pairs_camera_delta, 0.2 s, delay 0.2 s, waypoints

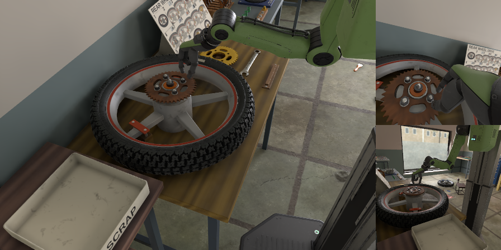R -6 -176 1018, -17 81 57, -58 -55 60, 12, tips 15 28 125, 15 65 125, 6 43 74, -10 40 66. Base. Camera 777, -6 -71 -70

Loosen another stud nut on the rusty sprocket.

position x=-9 y=+19 z=+7 rotation rx=-1.4 ry=-1.2 rz=+1.8 grip=-1 thumb thumb_x=+0 thumb_y=+2 thumb_z=-1 index index_x=+0 index_y=-1 index_z=+0 middle middle_x=+0 middle_y=+0 middle_z=+0 ring ring_x=+0 ring_y=+0 ring_z=-1 | base forward=+0 left=+0 turn_left=+0.0
